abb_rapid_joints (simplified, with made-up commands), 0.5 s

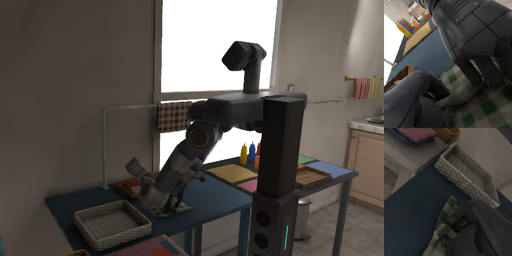R joints 10 76 -129 91 41 -13 38, 347 94 14, 1 7 -100, 15 99 7, 2, tips 16 43 121, 21 59 124, 4 60 124, -13 58 122, -27 60 110. L joints 31 37 -57 66 71 -82 -83, 469 82 14, -1 -8 -100, 14 99 -8, 3, tips 16 -43 120, 21 -60 124, 4 -63 124, -12 -60 122, -27 -62 109. Torso joints 630. Base. Camera -634 997 706, 68 -70 -22, -71 -70 4
T_ROB_R: MoveAbsJ [9.6,76.4,-129.4,90.5,41.0,-13.2,38.5], v10, fine, tool0;
T_ROB_R: g_MoveTo 1.8;
T_ROB_R: Set_thumb [16.1,42.9,121.1];
T_ROB_R: Set_index [21.2,59.4,124.1];
T_ROB_R: Set_middle [3.9,60.0,123.8];
T_ROB_R: Set_ring [-12.7,58.1,121.8];
T_ROB_R: Set_little [-27.4,60.3,109.6];
T_ROB_L: MoveAbsJ [31.2,37.1,-57.0,65.7,71.5,-81.6,-83.4], v10, fine, tool0;
T_ROB_L: g_MoveTo 2.9;
T_ROB_L: Set_thumb [16.1,-43.5,120.4];
T_ROB_L: Set_index [20.8,-60.2,123.9];
T_ROB_L: Set_middle [4.2,-62.6,123.9];
T_ROB_L: Set_ring [-12.4,-60.5,121.6];
T_ROB_L: Set_little [-27.2,-62.5,109.4];
Set_torso [629.8];
Set_base [0.0,0.0,0.0];

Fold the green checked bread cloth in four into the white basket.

T_ROB_R: MoveAbsJ [9.6,77.3,-129.3,91.3,41.5,-13.6,38.7], v10, fine, tool0;
T_ROB_R: g_MoveTo 0.0;
T_ROB_R: Set_thumb [16.8,52.5,118.4];
T_ROB_R: Set_index [20.7,51.0,122.3];
T_ROB_R: Set_middle [3.8,56.9,123.8];
T_ROB_R: Set_ring [-12.7,56.1,122.0];
T_ROB_R: Set_little [-27.5,58.2,109.6];
T_ROB_L: MoveAbsJ [31.6,37.1,-57.0,66.6,71.1,-82.2,-82.7], v10, fine, tool0;
T_ROB_L: g_MoveTo 0.0;
T_ROB_L: Set_thumb [17.2,-50.5,118.5];
T_ROB_L: Set_index [20.4,-53.1,122.2];
T_ROB_L: Set_middle [4.1,-58.7,123.4];
T_ROB_L: Set_ring [-12.4,-58.1,121.6];
T_ROB_L: Set_little [-27.2,-60.2,109.4];
Set_base [0.1,0.1,0.0];
